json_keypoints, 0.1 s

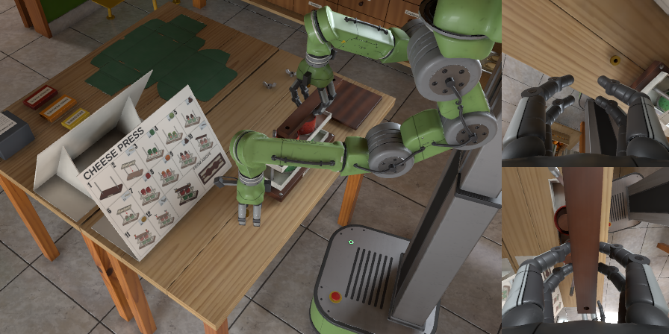R 353 1 269, 1 -1 -100, -96 27 -1, 34, tips 19 -25 146, 18 25 146, -18 25 146, -18 -25 146. L 414 310 130, 0 -1 -100, 26 -97 1, 34, tips 18 25 147, 18 -25 147, -18 -25 146, -18 25 146. Base. Camera 154 1017 1203, 22 -61 -76, -94 -35 0
{"right": {"points": [351.9, 2.1, 389.0, 378.6, -6.6, 269.3, 326.8, 8.0, 268.7], "thumb": [18.8, -25.1, 146.0], "index": [18.4, 24.6, 145.7], "middle": [-18.4, 24.5, 145.5], "ring": [-18.4, -25.2, 145.8]}, "left": {"points": [414.7, 311.0, 249.6, 421.2, 283.4, 129.9, 407.3, 336.1, 129.4], "thumb": [18.2, 25.5, 146.6], "index": [18.4, -25.0, 146.6], "middle": [-18.4, -24.8, 146.3], "ring": [-18.4, 24.9, 146.3]}, "base": [0.0, 0.0, 0.000]}

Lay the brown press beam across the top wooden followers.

{"right": {"points": [351.0, 3.4, 386.4, 370.3, -2.3, 266.5, 332.4, 8.0, 266.4], "thumb": [18.8, -4.9, 138.5], "index": [18.4, -5.0, 133.4], "middle": [-18.4, -4.1, 134.2], "ring": [-18.4, 5.8, 133.0]}, "left": {"points": [411.0, 317.6, 229.7, 417.7, 290.9, 109.8, 403.7, 343.9, 109.7], "thumb": [18.2, 25.8, 146.7], "index": [18.4, -25.2, 146.3], "middle": [-18.4, -25.1, 146.2], "ring": [-18.4, 25.4, 146.4]}, "base": [0.0, -0.1, 0.000]}
